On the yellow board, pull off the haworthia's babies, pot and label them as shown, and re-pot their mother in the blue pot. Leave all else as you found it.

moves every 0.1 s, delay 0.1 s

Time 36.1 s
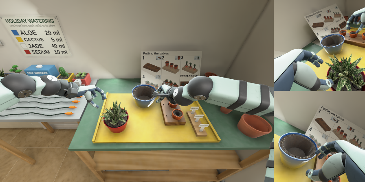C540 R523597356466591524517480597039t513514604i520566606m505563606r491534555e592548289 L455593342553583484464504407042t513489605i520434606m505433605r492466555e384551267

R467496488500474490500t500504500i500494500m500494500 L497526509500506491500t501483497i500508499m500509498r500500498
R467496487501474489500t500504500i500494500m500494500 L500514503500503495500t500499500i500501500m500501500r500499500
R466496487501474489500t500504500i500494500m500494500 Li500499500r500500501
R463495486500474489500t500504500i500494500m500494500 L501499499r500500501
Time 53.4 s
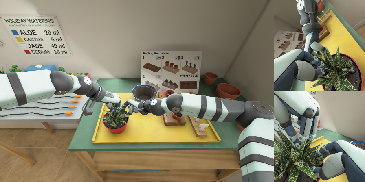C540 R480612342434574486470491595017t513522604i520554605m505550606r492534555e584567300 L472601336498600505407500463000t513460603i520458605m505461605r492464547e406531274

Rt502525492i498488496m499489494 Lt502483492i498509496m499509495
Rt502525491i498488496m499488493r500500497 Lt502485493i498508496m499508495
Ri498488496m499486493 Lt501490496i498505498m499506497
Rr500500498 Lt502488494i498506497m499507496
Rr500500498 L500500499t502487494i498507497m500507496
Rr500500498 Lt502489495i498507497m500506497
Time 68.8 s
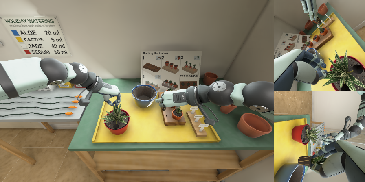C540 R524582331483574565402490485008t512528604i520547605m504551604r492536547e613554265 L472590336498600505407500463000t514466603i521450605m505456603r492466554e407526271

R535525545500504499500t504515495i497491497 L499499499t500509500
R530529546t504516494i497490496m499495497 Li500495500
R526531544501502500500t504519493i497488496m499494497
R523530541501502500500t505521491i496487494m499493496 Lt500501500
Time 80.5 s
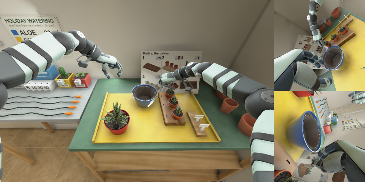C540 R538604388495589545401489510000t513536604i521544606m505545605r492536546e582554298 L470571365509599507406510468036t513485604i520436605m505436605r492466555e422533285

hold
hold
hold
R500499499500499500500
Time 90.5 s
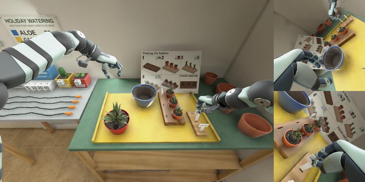C540 R571603338500600501488499599000t512536603i520543606m506544605r492534550e614553261 L470571365509599507406510468036t513485604i520436605m505436605r492466555e422533286

R457474497501473502500
R463482501502473502500r500501499
R470490506502473502500e492498515
R475495511502472503500
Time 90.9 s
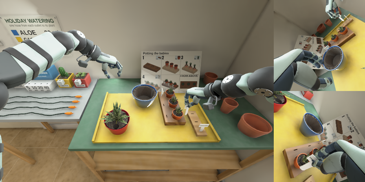C540 R554592337497600502452497588000t512536603i520543606m506544605r492534549e611547263 L470571366509599507406510468036t513485604i520436605m505436605r492466555e423533286

R478501516501472503500
R481506521502473502500m498481488r500501499
R483514528502473502500
R485521535502473502500
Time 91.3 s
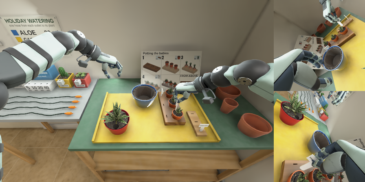C540 R545591343493600503424493565000t512536603i520543606m506544605r492535548e606546272 L470571366508599507406510468036t513485604i520436605m505436605r492466555e422533286

R488527541502474502500
R492530542502477502500
R495526535502482502500
R497518525501488501500
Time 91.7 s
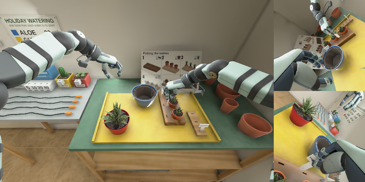C540 R539602361490599502404490527000t512536603i520543606m505544605r492536547e591548289 L470571365508599507406510468036t513485604i520436605m505436605r492466555e423533286

R498508512501494500500
hold
hold
hold
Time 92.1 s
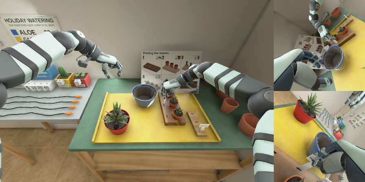C540 R538608368489599501402489515000t512536603i520543606m505544605r492536547e583552296 L470571365509599507406510468036t513485604i520436605m505436605r492466555e422532285

R500500499
R500501499500498501500
R500501499500495501500
R500501498500494501500
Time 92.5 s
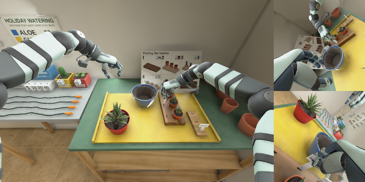C540 R538608368488599502402488515000t512536603i520543606m505544605r492536547e583552297 L470571365509599507406510468036t513485604i520436605m505436605r492466555e423533286

R499501498500495501500
hold
hold
R500502498
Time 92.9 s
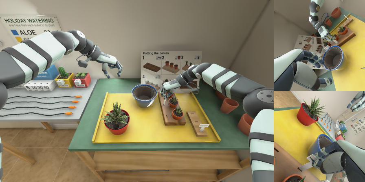C540 R538608367487599501401487508000t512536603i520543606m505544605r492536547e581553298 L470571365509599507406510468036t513485604i520436605m505436605r492466555e422533286

R500504498
R500505499
R499505499t507534477m498481487
R499505498
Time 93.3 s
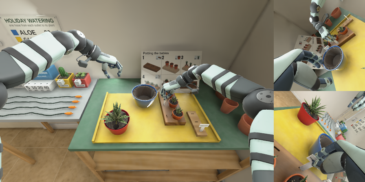C540 R538610367487599501401487508000t512536603i520543606m505544605r492536547e581554298 L470571365509599507406510468036t513485604i520436605m505436605r492466555e422533286

R500505498
R500505498
R500505499
R499505499
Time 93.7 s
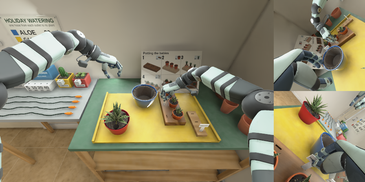C540 R538613367487599500401487508000t512536603i520543606m506544605r492536547e582555298 L470571365509599507406510468036t513485604i520436605m505436605r492466555e422533286

R500505499
R500503498
R500501498
hold
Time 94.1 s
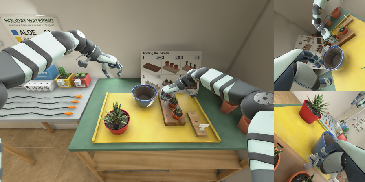C540 R538615367487599501401487508000t512536603i520543606m506544605r492536547e582556299 L470571365509599507406510468036t513485604i520436605m505436605r492466555e422533286

hold
Rt503519491i497488495m499490494
Rt501500500i500499500m500499500
Rt500499500i500501500m499500500
Rm499501500
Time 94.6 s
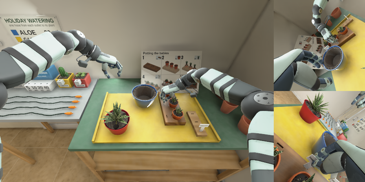C540 R538615367487599501401487508000t513535604i520544606m507545605r492536547e582556299 L470571365509599507406510468036t513485604i520436605m505436605r492466555e422533286

Rt500500499i500503500
Ri500503499m500501499
Rt500497500i501509500m500505500
Rt500492500i500511498m500509499r500499504
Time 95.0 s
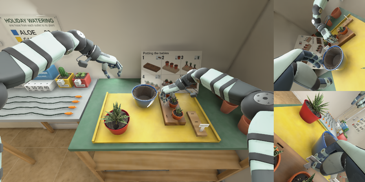C540 R538615367487599501401487508000t512532604i519545606m506546605r492536547e582556299 L470571365509599507406510468036t513485604i520436605m505436605r492466555e422533286

Rt500492501m500507500
Rt500496501i500504500m500503501r500499505
R501491498t500497501i500501501m500501501r500499505
R505478496500502500500
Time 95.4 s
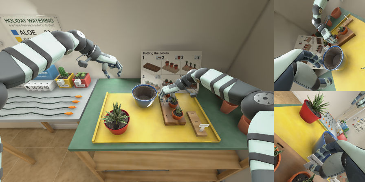C540 R538615367487599501401487508017t512525604i520555605m506554605r492535551e582556299 L470571365509599507406510468036t513485604i520436605m505436605r492466555e422533286

R511472490499509500500
R519474481497518501500r500500501
R523482475496523501500e542497468
R524490474496526501500
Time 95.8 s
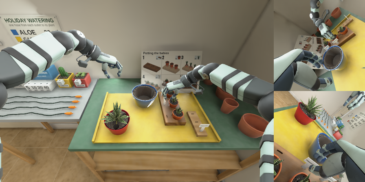C540 R543606363486599500403487521018t512524605i520555606m506554605r492534555e590551292 L470571365509599507406510468036t513485604i520436605m505436605r492466555e423533285

R524495475496527500500
R523497475495526500500
R521498476495526501500
R522499476496526501500
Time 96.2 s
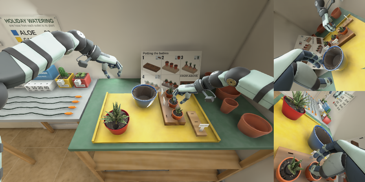C540 R553603353485599499419488557018t512524605i520555606m506554605r492534555e606553276 L470571365509599507406510468036t513485604i520436605m505436605r492466555e422533286

R523500475496526500500
R524501474495526500500
R524502473495526500500
R525503473496526500500
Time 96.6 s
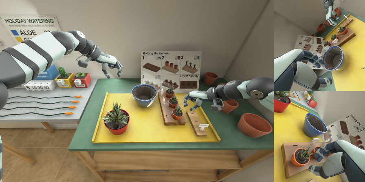C540 R563604343483599499447492585018t512524605i520555606m506554605r492534555e616559262 L470571365509599507406510468036t513485604i520436605m505436605r492466555e422533286

R526505472496526500500
R526506472496525501500
R523506475496521501500
R518505480497515500500
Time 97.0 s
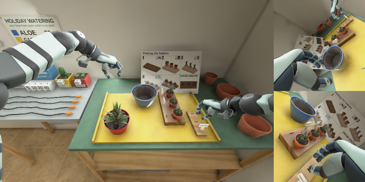C540 R574606332481598500483497598018t512524605i520555606m506554605r492534555e621568251 L470571366509599507406510468036t513485604i520436605m505436605r492466555e422533286

R511504487498509499500
R504502494499504499500
hold
R498499499499500500500
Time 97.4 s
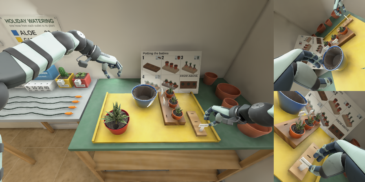C540 R580608326481598500499500600018t512524605i520555606m506554605r492534555e622573247 L469571366509599507406510468036t513485604i520436605m505436605r492466555e422533286

hold
R499499499500500500500
R498504498
R495513497501501500500
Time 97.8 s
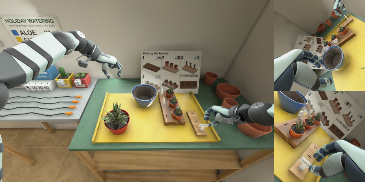C540 R580608326481598499499501600018t512524605i520555606m506554605r492534555e622572247 L470571366509599507406510468036t513485604i520436605m505436605r492466555e422533286

R494519496
R495519497
R496513498500500500500
hold
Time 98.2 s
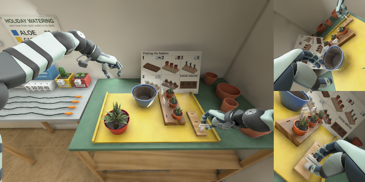C540 R578615325481598500500500600018t512524605i520555606m506554605r492534555e622576246 L470571366509599507406510468036t513485604i520436605m505436605r492466555e422533286

R499500499
hold
Rt500505500i500496500m499496500
Rt500507500i500494500m499495500
Ri500494500m500495500
